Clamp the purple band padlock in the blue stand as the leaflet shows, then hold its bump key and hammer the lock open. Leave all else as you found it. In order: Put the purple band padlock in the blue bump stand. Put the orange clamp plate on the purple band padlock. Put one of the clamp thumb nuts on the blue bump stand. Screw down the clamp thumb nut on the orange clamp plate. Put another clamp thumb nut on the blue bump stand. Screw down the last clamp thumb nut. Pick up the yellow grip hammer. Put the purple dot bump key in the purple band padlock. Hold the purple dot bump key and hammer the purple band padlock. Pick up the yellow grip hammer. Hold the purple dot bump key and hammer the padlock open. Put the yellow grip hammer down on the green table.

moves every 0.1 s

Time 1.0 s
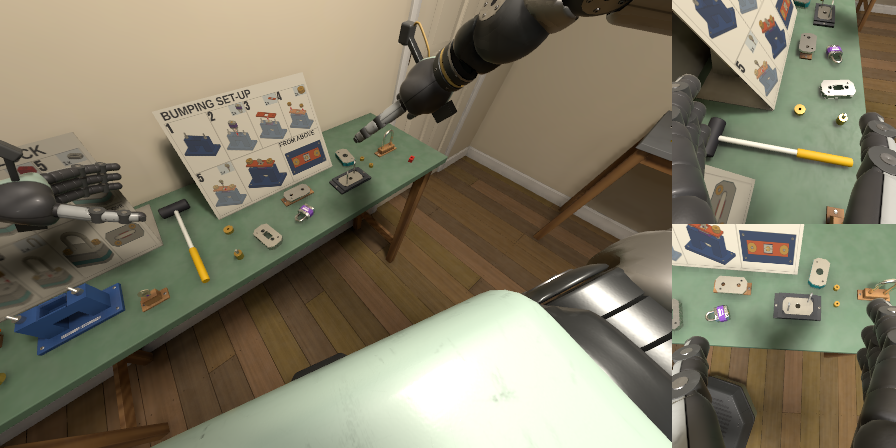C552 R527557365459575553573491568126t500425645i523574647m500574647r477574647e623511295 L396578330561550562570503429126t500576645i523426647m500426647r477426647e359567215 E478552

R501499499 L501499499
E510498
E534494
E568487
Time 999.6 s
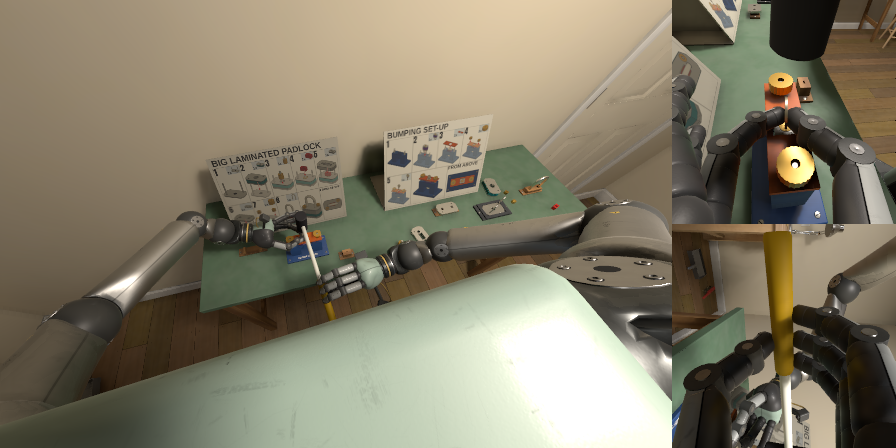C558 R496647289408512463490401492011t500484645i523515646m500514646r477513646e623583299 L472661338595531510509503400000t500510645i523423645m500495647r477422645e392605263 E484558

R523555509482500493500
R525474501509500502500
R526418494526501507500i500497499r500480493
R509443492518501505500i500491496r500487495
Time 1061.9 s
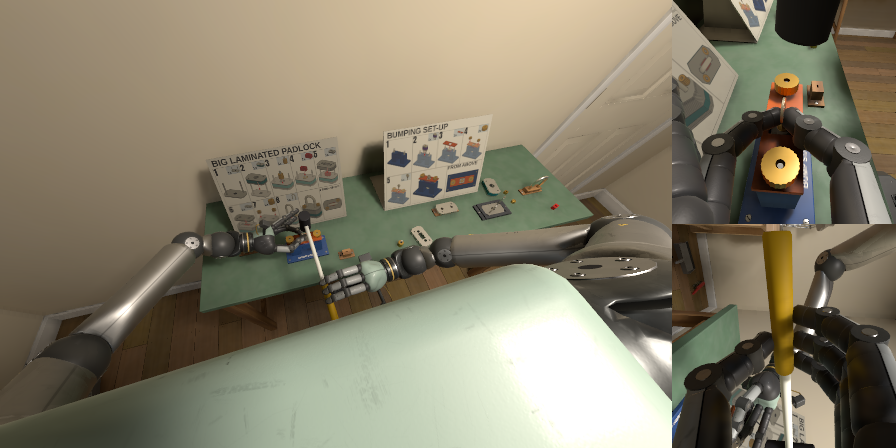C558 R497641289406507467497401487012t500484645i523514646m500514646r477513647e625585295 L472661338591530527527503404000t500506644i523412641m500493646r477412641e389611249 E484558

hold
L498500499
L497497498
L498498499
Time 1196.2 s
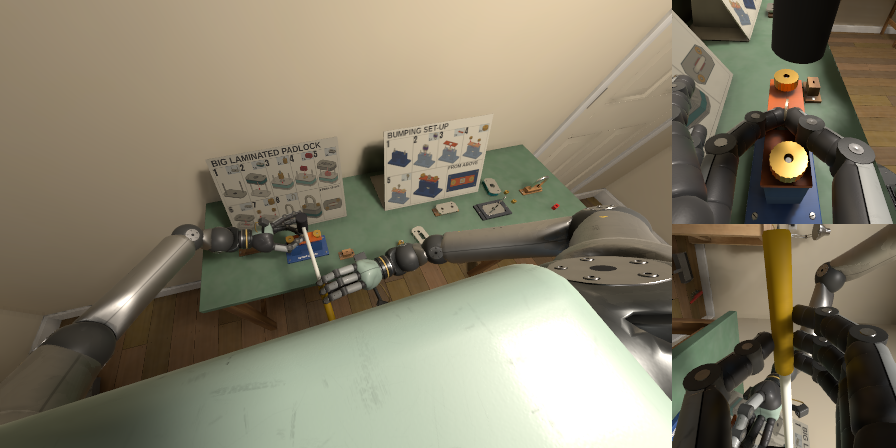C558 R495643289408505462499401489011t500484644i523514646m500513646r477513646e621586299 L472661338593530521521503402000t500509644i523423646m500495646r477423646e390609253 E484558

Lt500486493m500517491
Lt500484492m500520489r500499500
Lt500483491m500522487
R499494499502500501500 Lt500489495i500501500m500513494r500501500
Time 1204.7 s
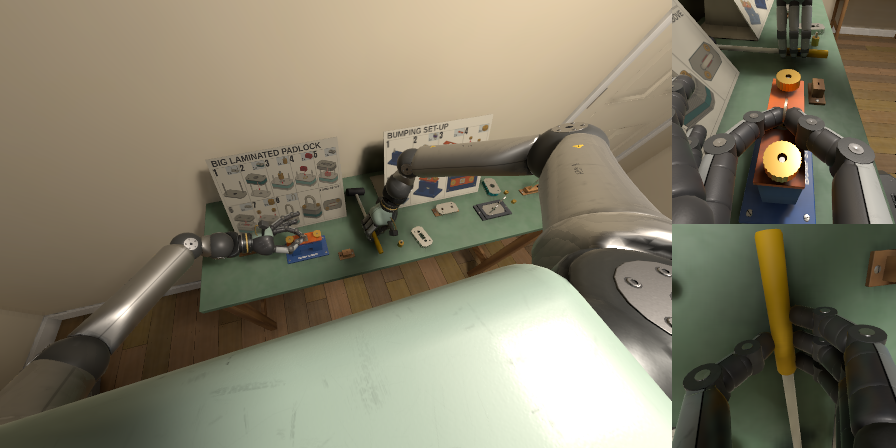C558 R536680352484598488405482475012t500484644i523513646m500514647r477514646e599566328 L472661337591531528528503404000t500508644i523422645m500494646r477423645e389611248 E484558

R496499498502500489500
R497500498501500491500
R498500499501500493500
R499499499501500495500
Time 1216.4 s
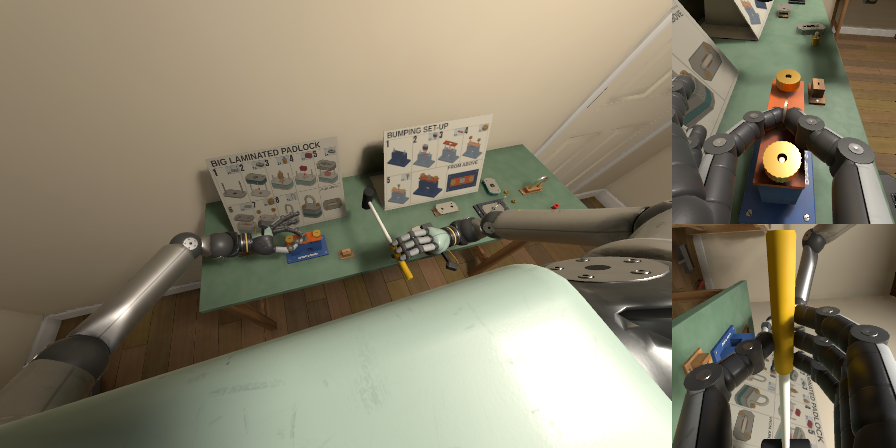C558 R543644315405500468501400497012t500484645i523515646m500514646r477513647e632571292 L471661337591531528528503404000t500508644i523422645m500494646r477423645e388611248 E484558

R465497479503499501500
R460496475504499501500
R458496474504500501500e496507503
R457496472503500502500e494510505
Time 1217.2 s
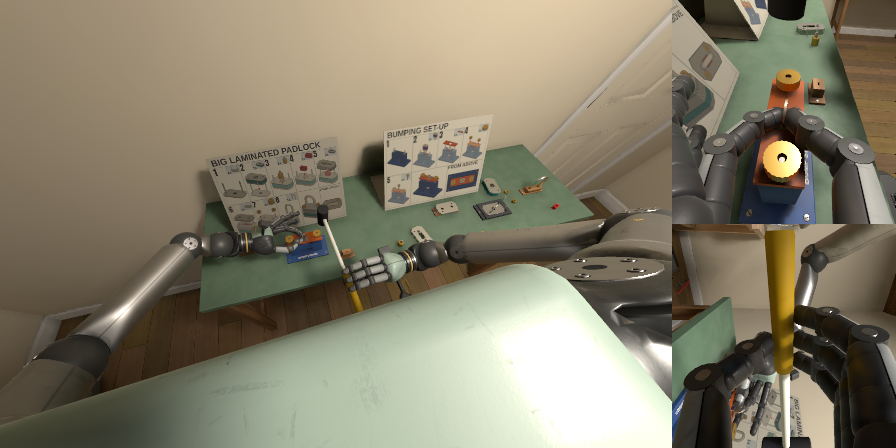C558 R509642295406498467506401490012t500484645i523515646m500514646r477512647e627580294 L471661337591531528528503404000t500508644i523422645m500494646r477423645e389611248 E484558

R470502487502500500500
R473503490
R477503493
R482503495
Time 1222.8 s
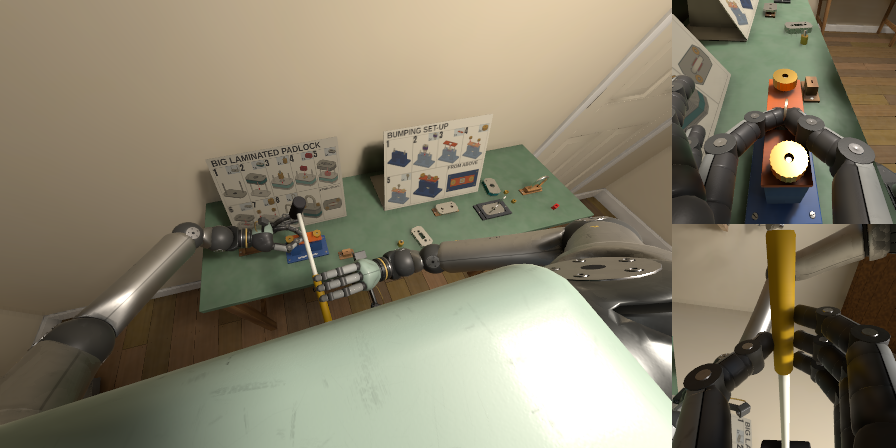C558 R492628288409480465529407477012t500484645i523515646m500514646r477512647e620591297 L471661338593531519519503402000t500508644i523422645m500495646r477422645e390608255 E484558

hold
R502517502495499498500
R506557507483496494500
R509582510475494492500
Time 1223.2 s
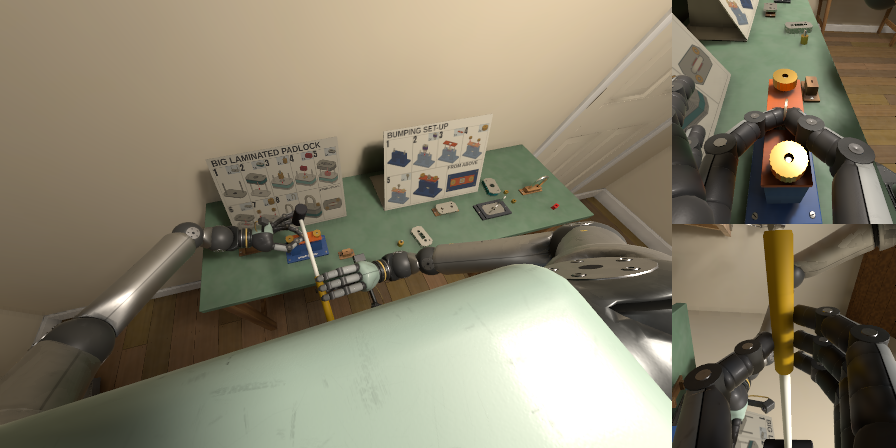C558 R494643290409479465525403493012t500484645i523515646m500514646r477513647e617594296 L471661338593531519519503402000t500508644i523422645m500495646r477422645e390608255 E484558

R509583509474494491500
R503520501494499498500e491508501
R497452492515503505500i500492497m500487495r500483493
R494418488525506508500
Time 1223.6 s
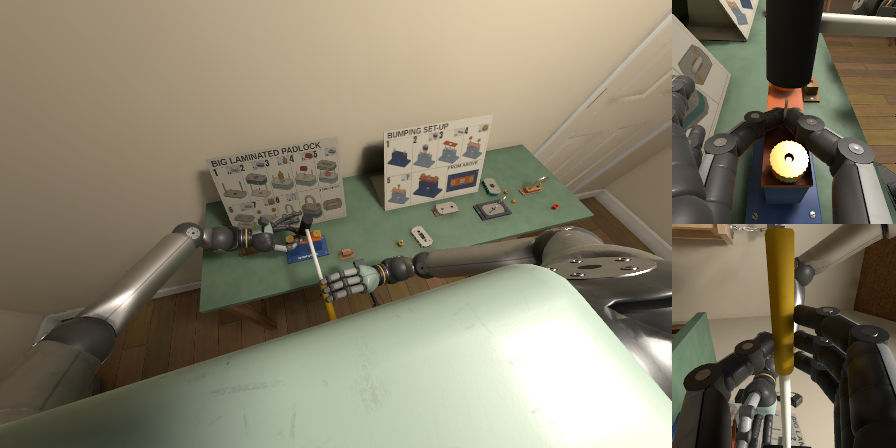C558 R495643290409479465525403493012t500484645i523515646m500514646r477513647e614599296 L471661338593531519519503402000t500508644i523422645m500495646r477422645e390608255 E484558

R496449491i500487495r500489496
R500509497497499499500
R501535501489497496500
R500521500
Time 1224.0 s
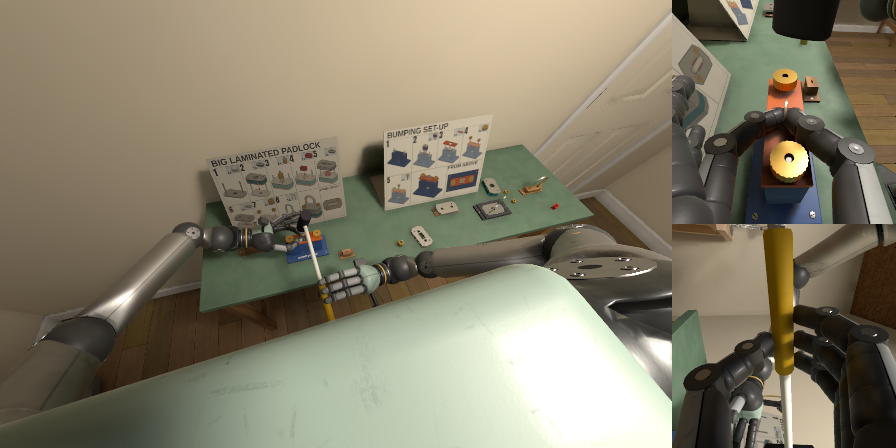C558 R494644289409479465524403494011t500484645i523514646m500514646r477513647e616597296 L471661338593531519519503402000t500508644i523422645m500495646r477422645e390608255 E484558

hold
hold
R500496499
R497481498505500500500
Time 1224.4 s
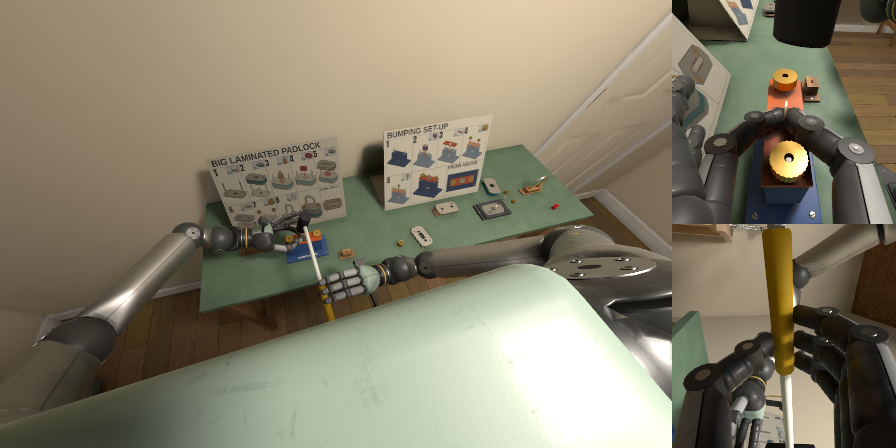C558 R494643289409480465524403493011t500484645i523515646m500514646r477513647e616597296 L471661338593531519519503402000t500508644i523422645m500495646r477422645e390608255 E484558

R494465497509501500500
R494461496510502502500
R496468497509502503500
R497481498506501502500
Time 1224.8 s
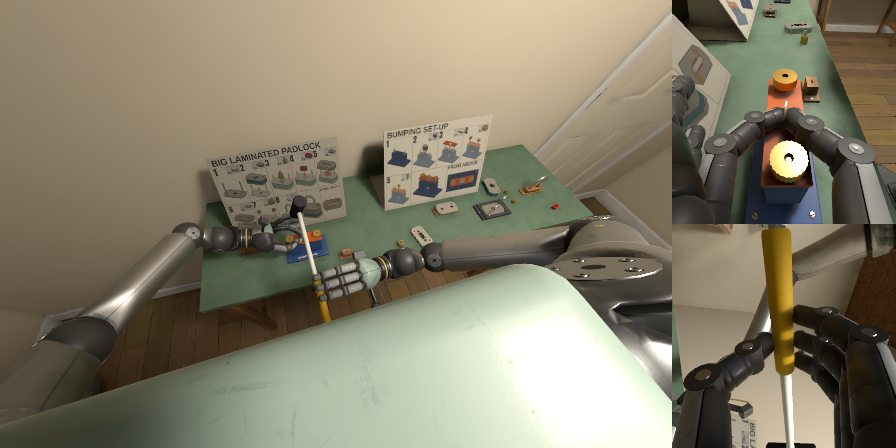C558 R492628288408482465526406480011t500484645i523514646m500514646r477513647e621590297 L471661338593531519519503402000t500508644i523422645m500495646r477422645e390608255 E484558

R500500500501500500500
R504537505489497497500e487516504
R507571509478495493500
R508587511473494491500
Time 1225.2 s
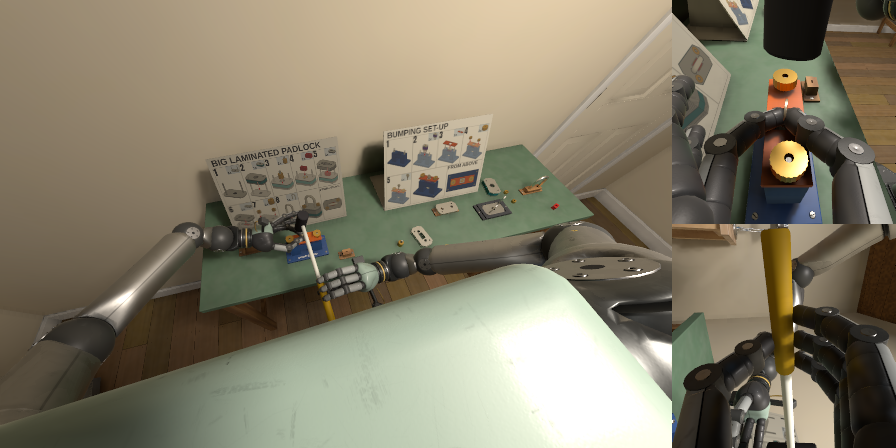C558 R494648291409481464520402502011t500484645i523514646m500514646r477513647e615596297 L471661338593531519519503402000t500508644i523422645m500495646r477422645e390608255 E484558

R507561507481495493500
R501490497504501500500i500490496r500484494
R495434490521505506500i500495498r500478491
R495420487524505507500t500522490i500492497r500482493
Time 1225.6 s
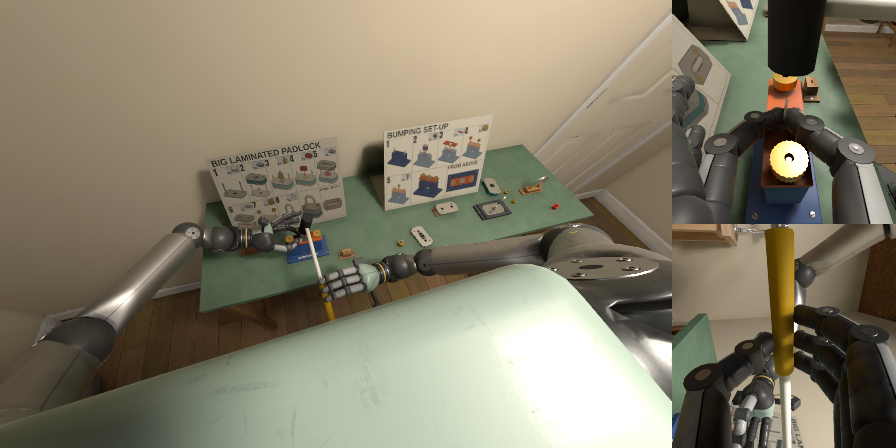C558 R494641289408482464522403493011t500484645i523515646m500514646r477513647e615597297 L471661338593531519519503402000t500508644i523422645m500495646r477422645e390608255 E484558

R498469493509502503500i500486495r500489496
R500521499493498498500
R500529501490498497500i500488495r500487494
R499511500
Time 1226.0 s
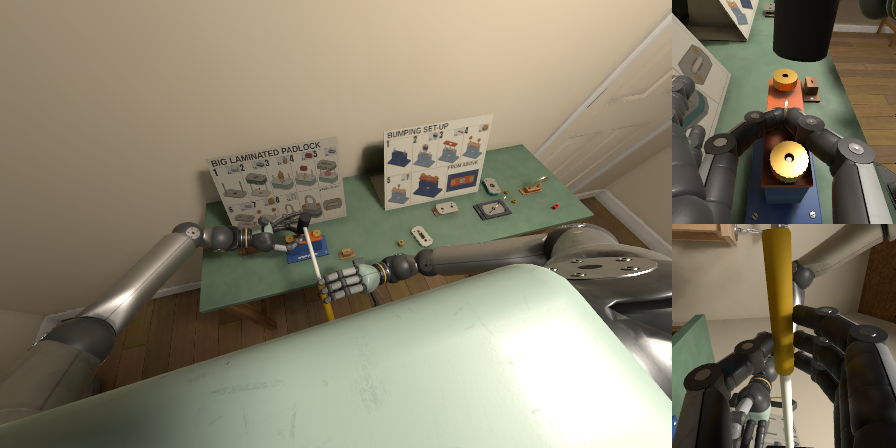C558 R494643289408482464521402497012t500484645i523514646m500514646r477513647e616596296 L471661338593531519519503402000t500508644i523422645m500495646r477422645e390608255 E484558

Lm500528482
hold
hold
L499499499
L499499499501499500500
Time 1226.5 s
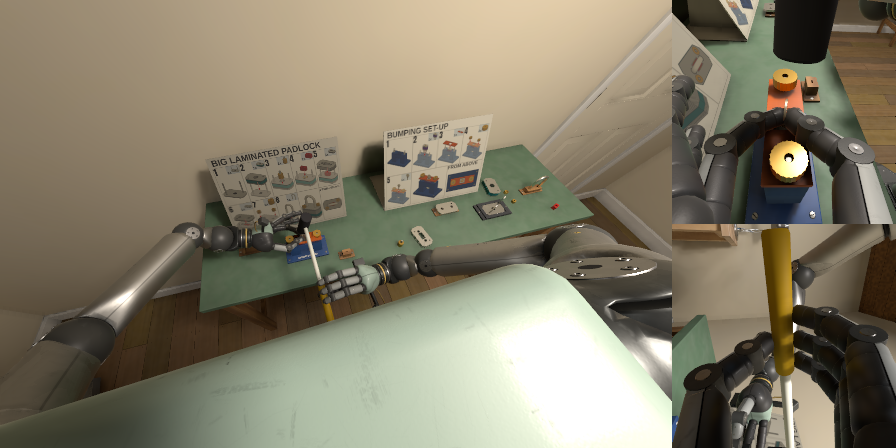C558 R494644289408482464521402497012t500484645i523514646m500513646r477513647e616596296 L471661338593531519519503402000t500508644i523422645m500495646r477422645e390608255 E484558

hold
R500499499
hold
hold
R501478499509500502500e507484507
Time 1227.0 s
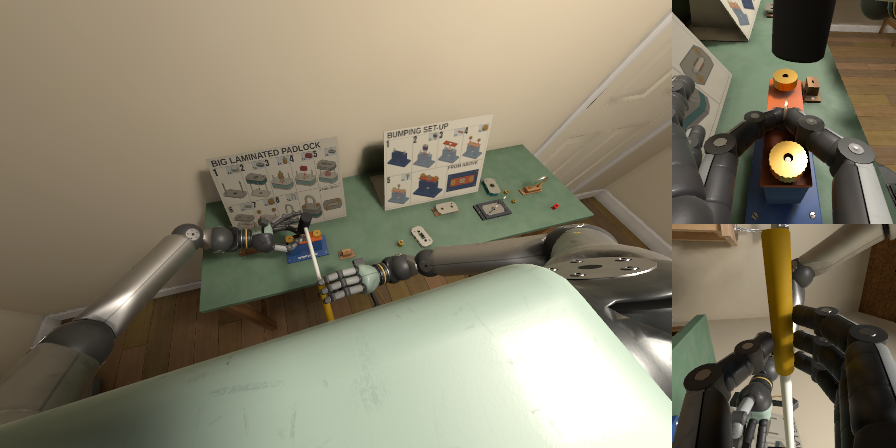C558 R494644289408482464520402497012t500484645i523514646m500513646r477513647e616596296 L471661338593530520520504402000t500508644i523422645m500495646r477422645e389609254 E484558

R498454498516500503500
R482439495520502505500m500488495r500490496
R468441492519503506500
R477475494509501503500 L499499499
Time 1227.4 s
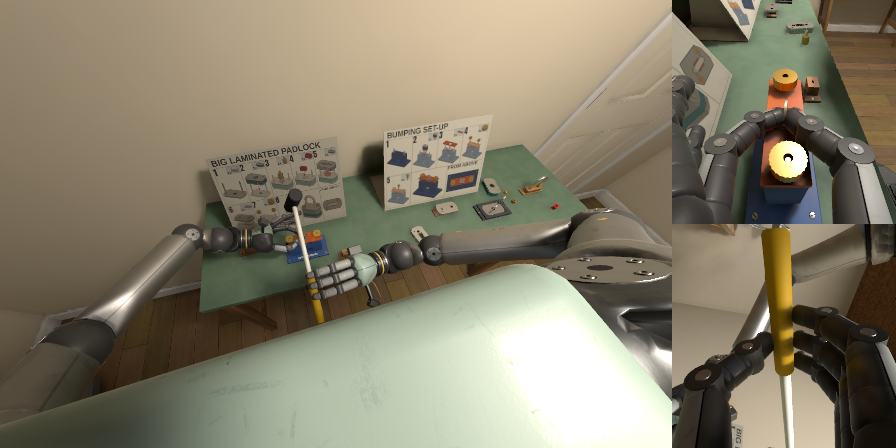C558 R487621287408485463526408472011t500484645i523514646m500513646r477513647e620587300 L471661338593531520520504402000t500508644i523422645m500495646r477422645e389609254 E484558

R497523498494498498500 Lt500481490m500525485r500501500
R515560505481496494500r500487495 Lt500479488m500528482
R525579511475495491500
R529588514473494490500
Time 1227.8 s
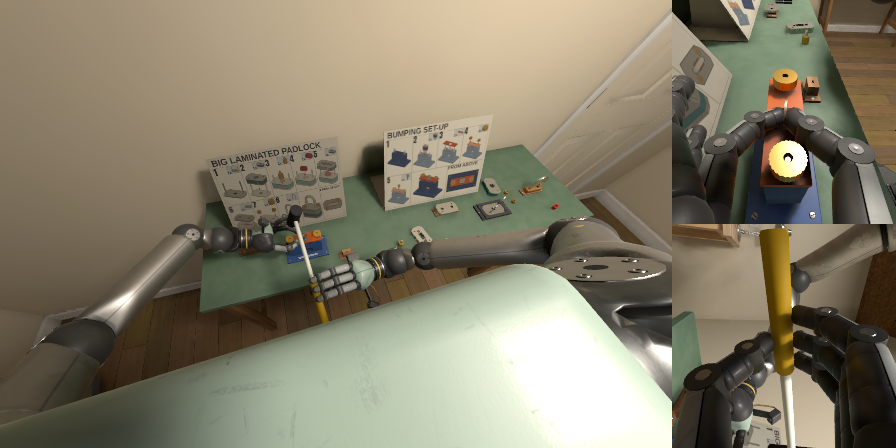C558 R492642289409484461519402495011t500484645i523514646m500513646r477513647e615596298 L471661338593530520520504402000t500508644i523422645m500495646r477423645e389609254 E484558

R524558510482496494500
R518491502503501501500e512485501
R513434495520505506500i500494498r500481493
R508422492523505507500t500523489i500491497r500486495
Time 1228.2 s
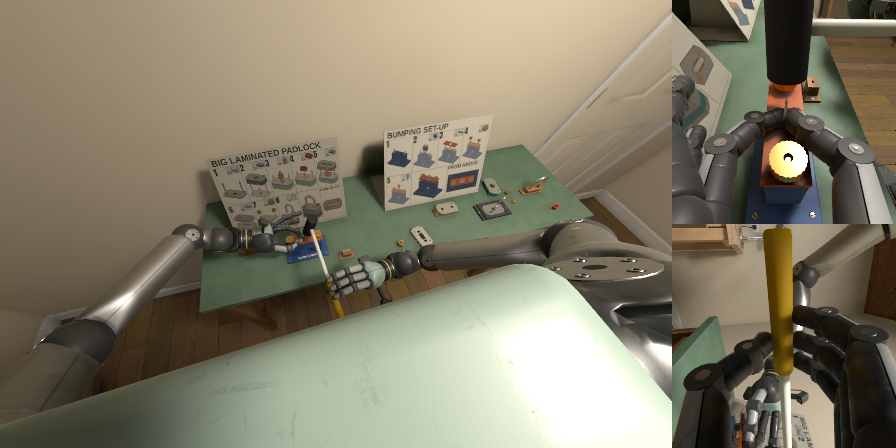C558 R500643291409484462519402496011t500484645i523514646m500513646r477512646e618592297 L472661337593530520520504402000t500508644i523422645m500495646r477423645e390609254 E484558

R496472492508501502500i500487495r500490496
R483528495492498497500 Lt500481490m500525485
R484535498490498497500 Lt500487494i500502501m500517492r500501501
R493513499496499499500 Lt500491496m500511495
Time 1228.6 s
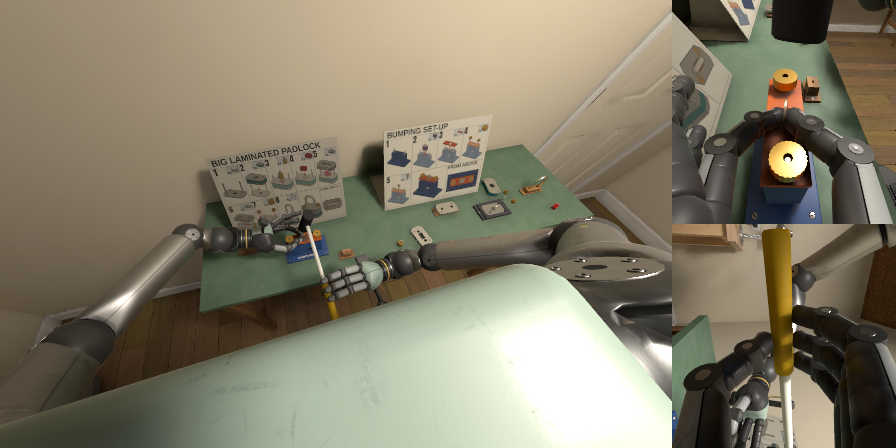C558 R496643290409484461519402496011t500484645i523514646m500513646r477512647e617594298 L471661338593530520520504402000t500508644i523423645m500495646r477423645e390609254 E484558

R499501498 Lt500489495i500501501m500513494
Lt500487493i500499500m500517491r500499500
Lt500484491m500522488
Lt500489494i500501500m500514493r500501500
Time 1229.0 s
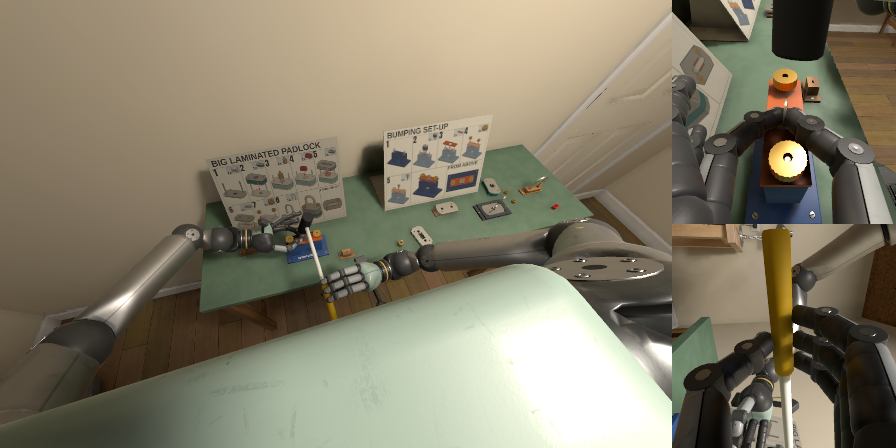C558 R496644289409484461519402497011t500484645i523514646m500513646r477512647e616594298 L471661338593530520520504402000t500508644i523423645m500494646r477422645e389609254 E484558

Lt500491495i500501500m500512494r500501500
Lt500488494i500499500m500515492
Lt500486493m500519490r500499500
Lt500484492m500522488
Lt500482490m500524486r500499500
R500495499502500500500 Lt500487493i500502500m500517491r500502501
R500477498509501499500 Lt500489495i500501500m500513494
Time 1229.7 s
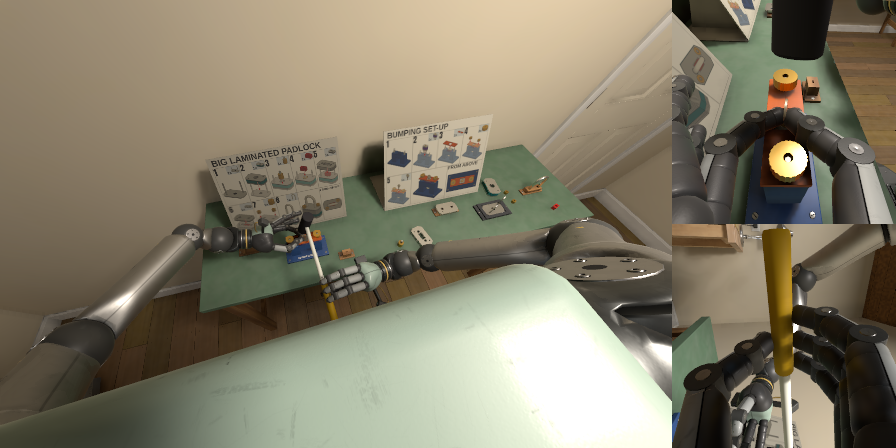C558 R496643289409485461518402496011t500484645i523514646m500513646r477512647e617594298 L471661338593530520520504402000t500508644i523423646m500495646r477423646e389609254 E484558

R496457496517503499500 Lt500487494i500501500m500517492r500501500
R477445492520504501500 Lt500485492i500499500m500520489r500499499
R462451489516503504500e495495512 Lt500483491m500523487
R472484492505500502500m500489496e488508511 Lt500488494i500501500m500515492r500499500
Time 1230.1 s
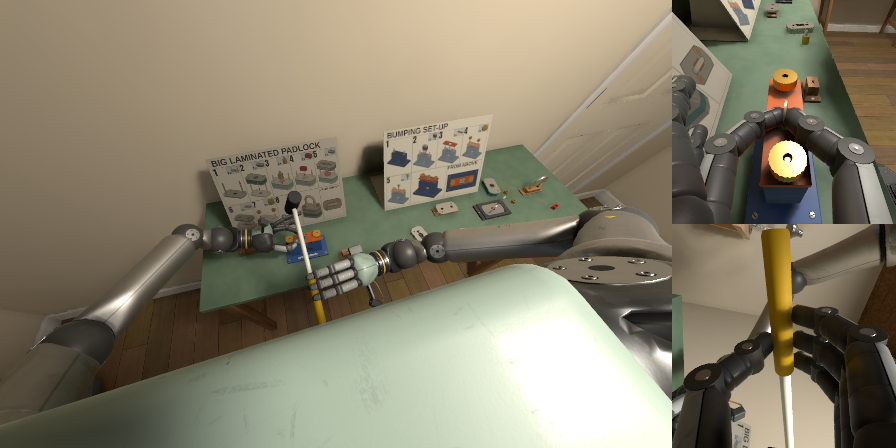C558 R487623287407492463519406471011t500484645i523514646m500513646r477513647e621586300 L471661338593531520520504402000t500508644i523423645m500494646r477423645e389609254 E484558

R495525499493498497500 Lt500491496i500501500m500512494
R516558507482496494500 Lt500489495m500514493
R529575514477495492500 Lt500487494i500499500m500517491
R533583517474495491500 Lt500485492m500520489
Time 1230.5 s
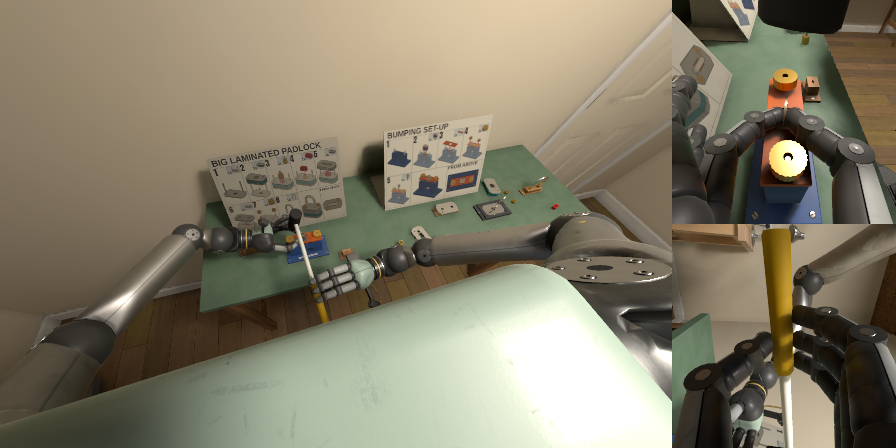C558 R492644290409491460512401494011t500484645i523514646m500513646r477513647e615594300 L471661338593530520520504402000t500508644i523423646m500494646r477423646e389609254 E484558

R531557513482496494500 Lt500488494m500516492
R524488503504501501500i500491496r500485494 Lt500490495m500513493
R520434495520505506500i500495498r500479492e542449494 Lt500487493m500517491
R513426491522505507500i500492497r500484494 Lt500485492m500520489r500500499
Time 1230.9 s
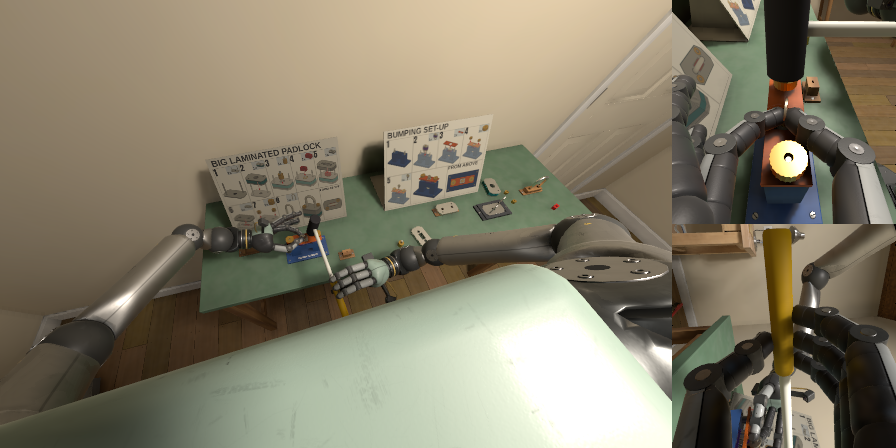C558 R503644292409491460512401494012t500484645i523515646m500513646r477511646e621588298 L472661337593530520520504402000t500509644i523423646m500495646r477423646e390609254 E484558

R493475492507501502500i500487495r500491497 Lt500483491m500523487
R475521494494498498500 Lt500489495i500501500m500514493
R478526497492498498500r500489495 Lt500491496m500512494
R491509498
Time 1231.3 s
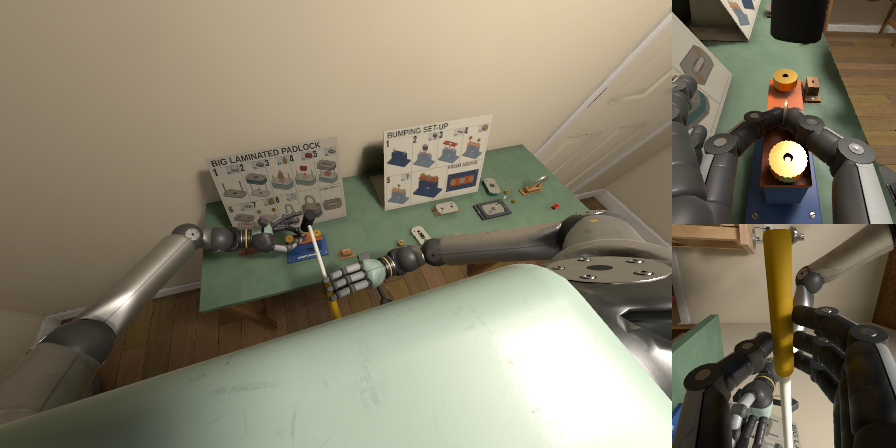C558 R498643290409491460513401494012t500484645i523514646m500513646r477512647e619590299 L472661338593530520520504402000t500509644i523424646m500494646r477423645e390609254 E484558

Lt500489495i500499499m500514493
Lt500486493m500517491
Lt500484492m500520489
Lt500490495m500512494r500500501
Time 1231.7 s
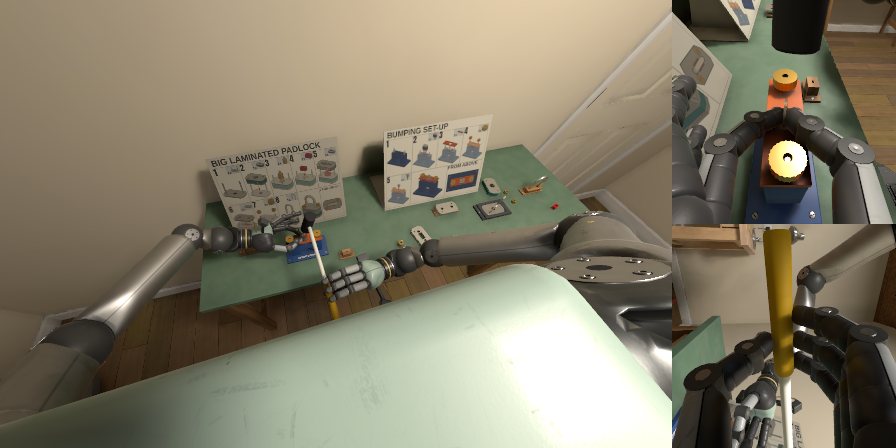C558 R497643290409491460512401494012t500484645i523514646m500513646r477512647e618590299 L471661338593531520520504402000t500508644i523423645m500494646r477423645e389609254 E484558

R499499500
R499499501 Lt500489495m500514493
R500499500 Lt500487494m500517491
Lt500485492m500521488
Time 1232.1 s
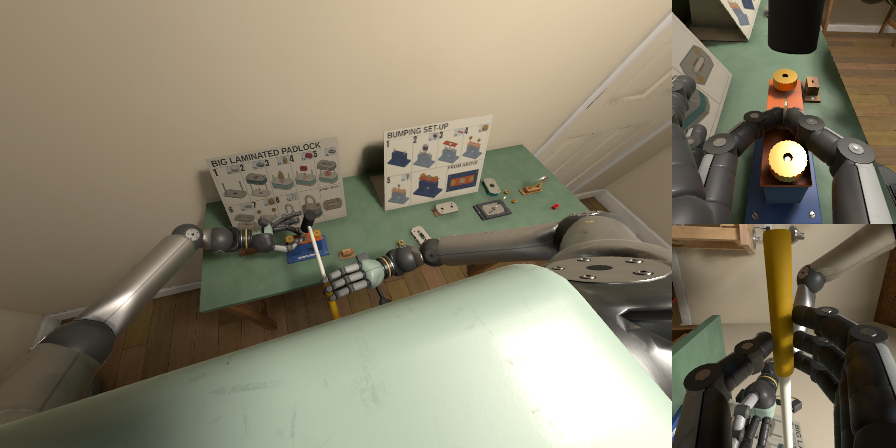C558 R497643290409491460512401494012t500484645i523514646m500513646r477512647e618590299 L471661338593530520520504402000t500508644i523423645m500494646r477423646e389609254 E484558

Lt500483491m500524486r500500499
Lt500480489m500527483
R505499500 Lt500479488m500529482
R515499503 Lr500499500
R524499505
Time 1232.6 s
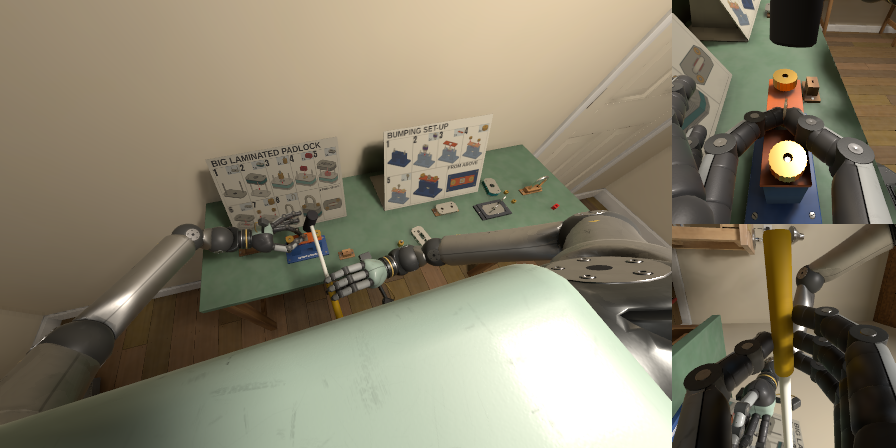C558 R500643291409491460512401494012t500484645i523514646m500513646r477512647e620589299 L471661338593530520520504402000t500508644i523423645m500495646r477423645e389609254 E484558

R531499507
R536500510501500499500
R539503515501500498500
R541505519501499496500
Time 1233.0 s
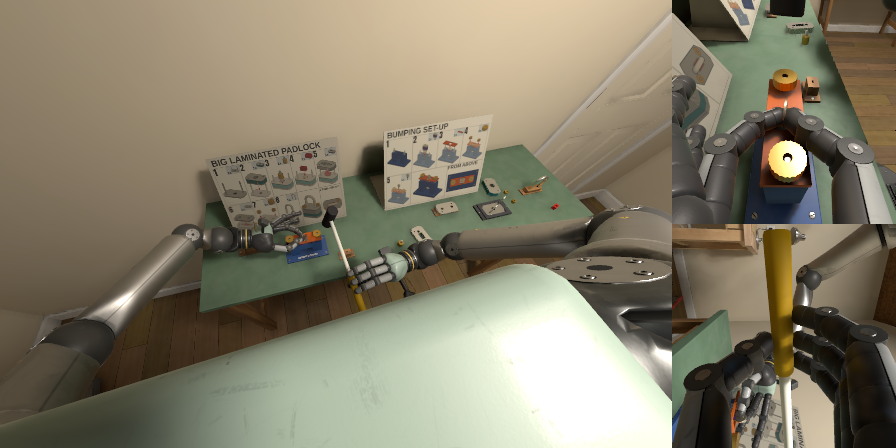C558 R516644296409493460510401493012t500484645i523514646m500513646r477512647e626581296 L471661338593530520520504402000t500508644i523423645m500495646r477422645e389609254 E484558

R541507522501499494500
R541509525501499492500
R539510524501499492500
R539509524501499492500
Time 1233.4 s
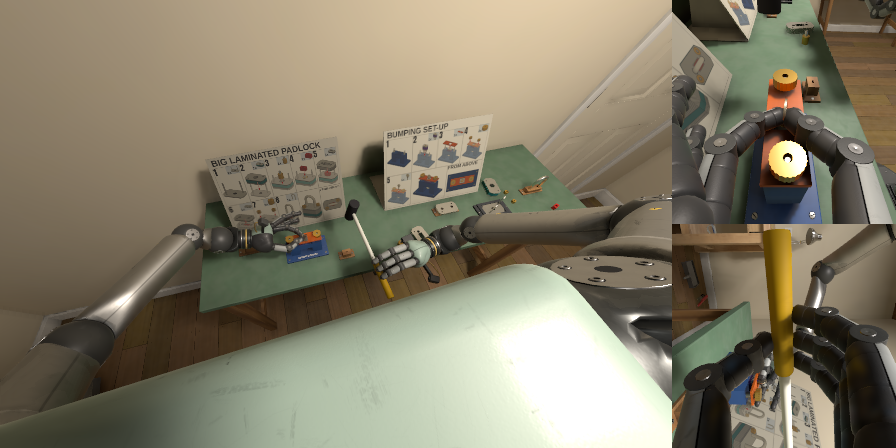C558 R534648307409503459500400493012t500484645i523514646m500513646r477512647e628574296 L471661338593531520520504402000t500508644i523423645m500495646r477422645e389609254 E484558

R540509524501499492500
R536510527501499493500
R530510532500499493500
R518510538498500494500
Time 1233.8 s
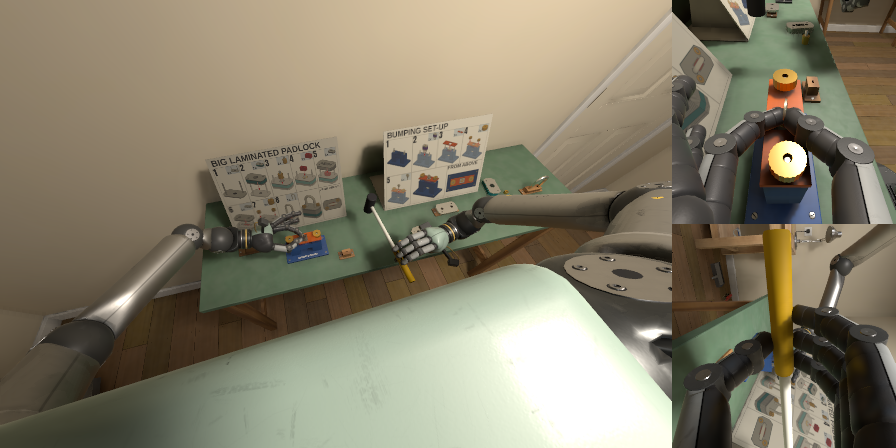C558 R550653319410514458488401493012t500484645i523514646m500513646r477512647e626571301 L471661338593531520520504402000t500508644i523423645m500495646r477422645e389609254 E484558

R504509543496502496500
R494509546495503498500
R491509546495503498500
R490510546495503498500e465517526
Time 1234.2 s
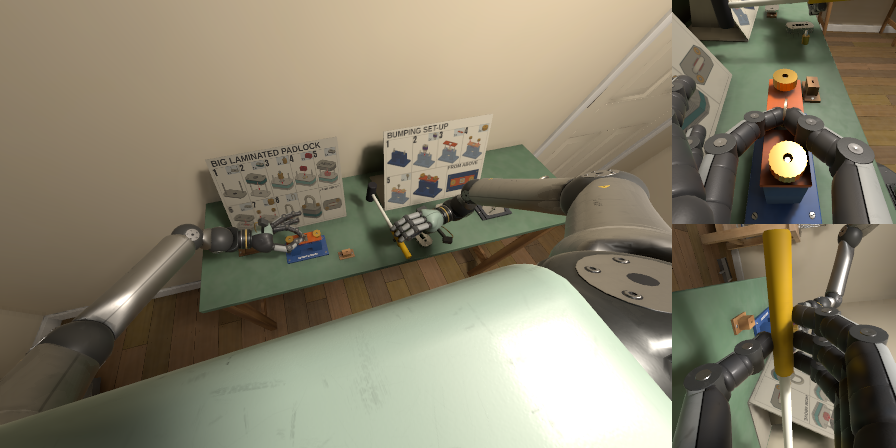C558 R550657339409515461483401501012t500484645i523514646m500513646r477512647e614578312 L471661338593531520520504402000t500508644i523423645m500495646r477422645e389609254 E484558

R490511545496503497500
R490514534499502492500
R490518518503500486500
R491518506507499483500
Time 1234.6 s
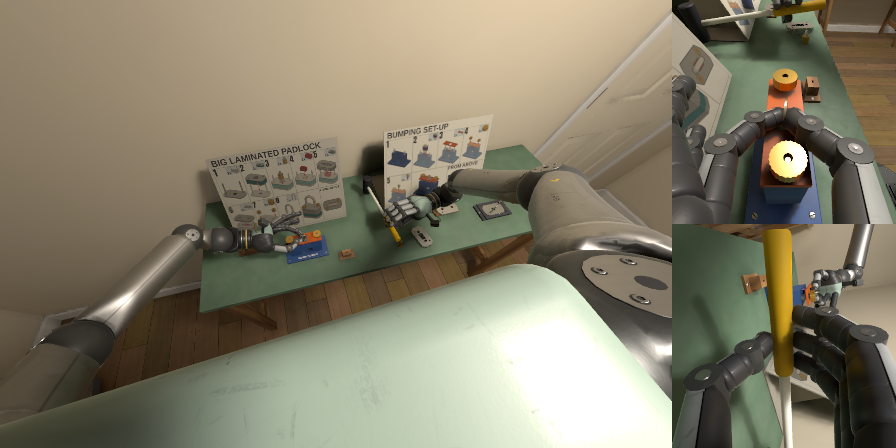C558 R547664354411525462472404504012t500484645i523514646m500513646r477512647e603581320 L471661337593530520520504402000t500508644i523423645m500495646r477422645e389609253 E484558

R492515499510499483500
R494511496512499483500
R493509496512498483500
R493509496511499483500
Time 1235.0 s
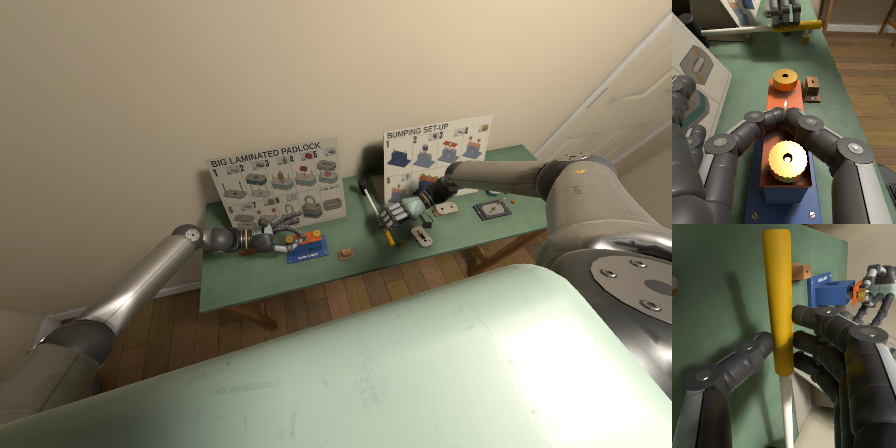C558 R544671354421552466449415489012t500484645i523514646m500513646r477512647e608574319 L471661337593531520520504402000t500508644i523423645m500495646r477422645e389609254 E484558

R492508497511499483500
R492507497511499482500t500524488i500488495m500490497r500489496 Lt500482490m500526484
R492506497509500482500 Lt500480488m500529481
R492505497509501482500
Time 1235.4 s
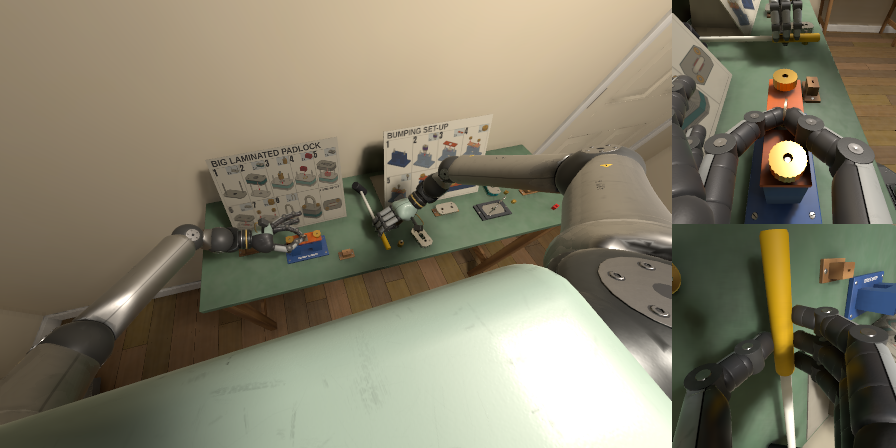C558 R541676353438575475429434478012t500484645i523514646m500514646r477513647e612569318 L471661337593530520520504402000t500508644i523423645m500495646r477422645e389609254 E484558

R492505497509501482500
R492505497508501482500
R492504497506501481500
R492503497505501480500
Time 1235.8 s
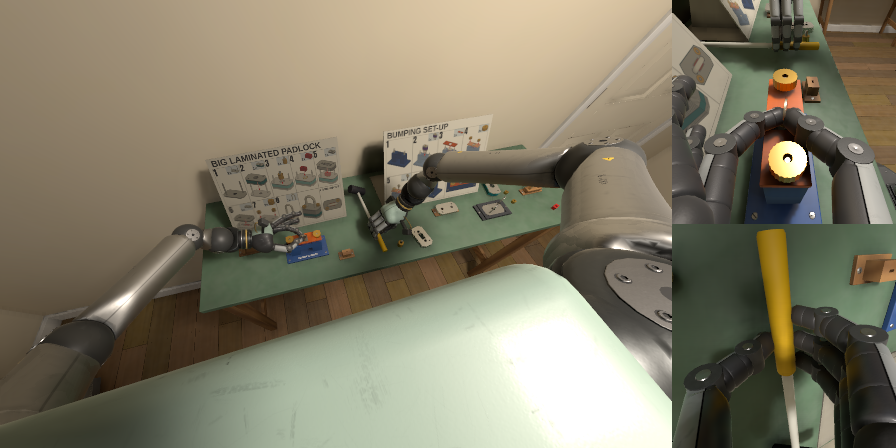C558 R538678352462591485413459473011t500484645i523513646m500514647r477514648e610567321 L471661338593531520520504402000t500508644i523423645m500495646r477422645e389609254 E484558

R492503497505501481500t500523489m500489496r500487494
R492502497505501482500
R494502497503501483500
R494501497502501484500e467499520
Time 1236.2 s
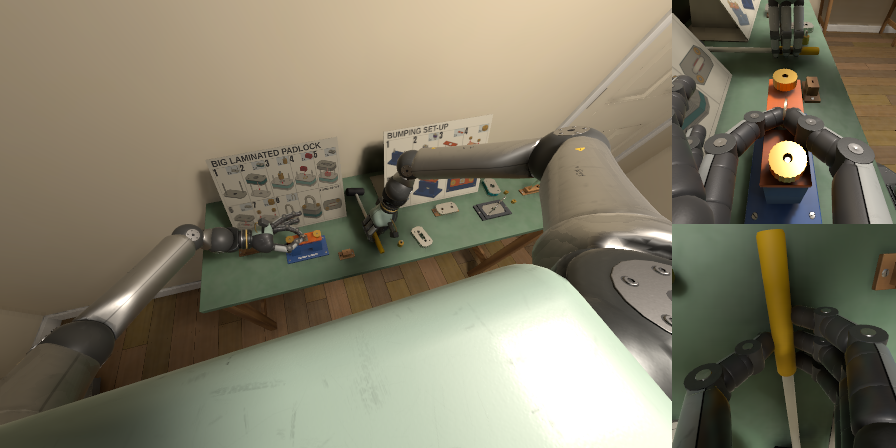C558 R536680352487599491405485472011t500484645i523513646m500514647r477514647e600568328 L471661337593530520520504402000t500508644i523423645m500495646r477422645e389609254 E484558

R495500498502500486500
R496500498502500488500
R497501498501501490500
R498500498501501492500
